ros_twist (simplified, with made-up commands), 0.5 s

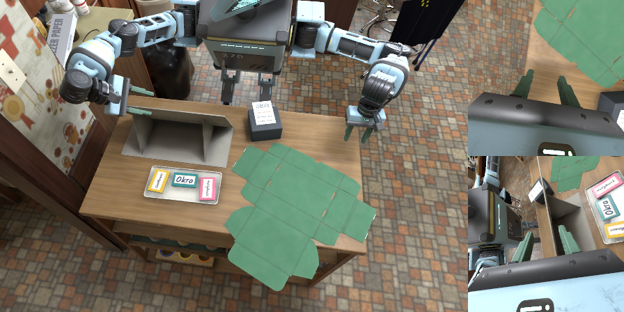R 576 -244 1151, -37 68 -64, 87 0 -50, 50. L 506 442 999, 18 0 -98, 0 -100 0, 48. Base. Camera 1158 131 1879, -51 -9 -86, -15 99 -2

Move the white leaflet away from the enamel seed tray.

right_twist: {linear: {x: -0.005, y: 0.020, z: -0.062}, angular: {x: 0.00, y: 0.00, z: 0.00}}
right_gripper: {position: 0.050}
left_twist: {linear: {x: 0.000, y: 0.000, z: 0.000}, angular: {x: 0.00, y: 0.00, z: 0.00}}
left_gripper: {position: 0.048}
cmd_vel: {linear: {x: 0.000, y: 0.000}, angular: {z: 0.000}}
